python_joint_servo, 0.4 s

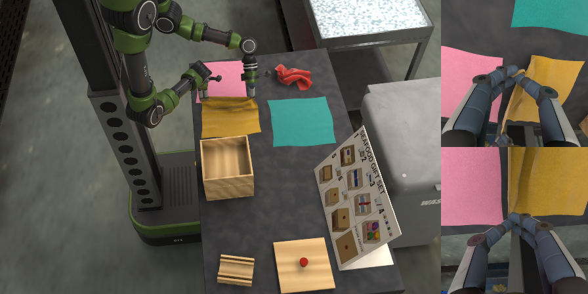R joints -55 -14 91 31 -46 129, 236 69 71, 0 0 -100, 0 -100 0, 0, tips 0 -9 145, 12 0 146, -12 1 147. L joints -14 2 73 42 -69 91, 444 59 64, 0 0 -100, 1 -100 0, 0, tips 0 5 146, 12 -3 146, -12 -6 147. Torso joints 842. Base. Camera 300 -1272 1566, -1 58 -81, 99 -8 -7
right.servo_j([-0.956, -0.250, 1.585, 0.538, -0.810, 2.250])
right.gripper.move(0.000)
right.move_thumb(0.000, -0.009, 0.145)
right.move_index(0.012, 0.000, 0.146)
right.move_middle(-0.012, 0.001, 0.147)
left.servo_j([-0.248, 0.036, 1.279, 0.725, -1.211, 1.596])
left.gripper.move(0.000)
left.move_thumb(0.000, 0.005, 0.146)
left.move_index(0.012, -0.003, 0.146)
left.move_middle(-0.012, -0.006, 0.147)
torso.move(0.842)
base.move(0.000, 0.000, 0.000)

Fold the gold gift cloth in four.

right.servo_j([-0.890, -0.318, 1.688, 0.556, -0.875, 2.201])
right.move_thumb(0.000, 0.013, 0.134)
right.move_index(0.012, -0.016, 0.138)
right.move_middle(-0.012, -0.016, 0.138)
left.servo_j([-0.310, 0.043, 1.316, 0.713, -1.203, 1.676])
left.move_thumb(0.000, -0.010, 0.138)
left.move_index(0.012, 0.007, 0.142)
left.move_middle(-0.012, 0.007, 0.142)
